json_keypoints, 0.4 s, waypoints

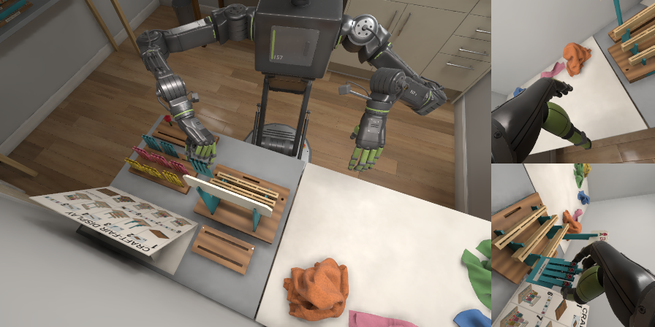R 580 -221 262, 64 -11 -76, 17 99 0, 32, tips 15 14 124, 15 79 125, 6 45 63, -10 42 56, -22 42 51. L 435 250 235, 0 0 -100, -100 0 0, 96, tips 15 12 123, 21 -106 124, 4 -106 125, -13 -107 122, -28 -104 102. Base. Camera 870 13 876, -45 -13 -88, -21 98 -3
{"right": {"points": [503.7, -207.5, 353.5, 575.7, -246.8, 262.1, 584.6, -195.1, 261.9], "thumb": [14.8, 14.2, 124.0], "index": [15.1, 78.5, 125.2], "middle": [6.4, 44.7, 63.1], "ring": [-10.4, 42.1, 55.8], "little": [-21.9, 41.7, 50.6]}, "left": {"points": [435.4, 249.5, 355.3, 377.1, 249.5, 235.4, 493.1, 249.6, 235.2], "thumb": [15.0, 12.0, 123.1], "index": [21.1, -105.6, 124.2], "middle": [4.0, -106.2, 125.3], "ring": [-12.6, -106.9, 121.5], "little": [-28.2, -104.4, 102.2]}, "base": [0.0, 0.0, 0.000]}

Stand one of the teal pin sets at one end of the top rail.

{"right": {"points": [549.2, -160.5, 359.0, 622.9, -192.1, 267.8, 629.2, -155.7, 267.8], "thumb": [15.2, 27.6, 122.2], "index": [16.3, 64.6, 123.3], "middle": [6.4, 44.7, 63.0], "ring": [-10.6, 42.4, 55.6], "little": [-21.5, 41.7, 50.5]}, "left": {"points": [435.6, 250.6, 355.0, 377.3, 250.4, 235.1, 493.3, 250.4, 234.8]}, "base": [0.1, 0.2, 0.000]}
